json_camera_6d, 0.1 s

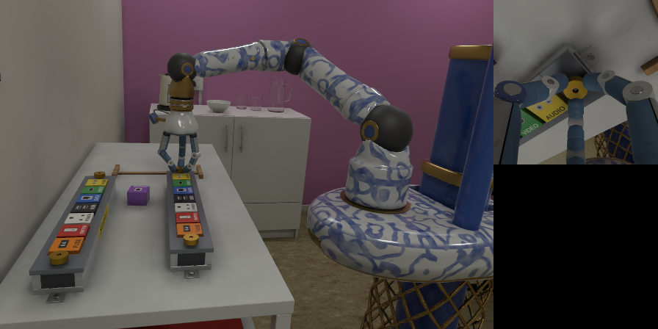R -175 4 1008, -7 96 29, 84 -10 53, 20, tips 0 -18 146, 15 8 145, -16 9 146. Base. Camera 1214, 6 -96 -28
{"arm": {"position": [-0.175, 0.004, 1.008], "rotation": [-0.534, -0.279, 0.798, 0.842, -0.095, 0.531], "gripper": 0.020, "thumb": [0.000, -0.018, 0.146], "index": [0.015, 0.008, 0.145], "middle": [-0.016, 0.009, 0.146]}, "base": [0.000, 0.000, 0.000]}

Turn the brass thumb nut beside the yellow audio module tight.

{"arm": {"position": [-0.175, 0.005, 1.008], "rotation": [-0.033, -0.291, 0.956, 0.997, 0.053, 0.050], "gripper": 0.005, "thumb": [0.000, -0.010, 0.143], "index": [0.004, 0.006, 0.140], "middle": [-0.006, 0.001, 0.140]}, "base": [0.000, 0.000, 0.000]}
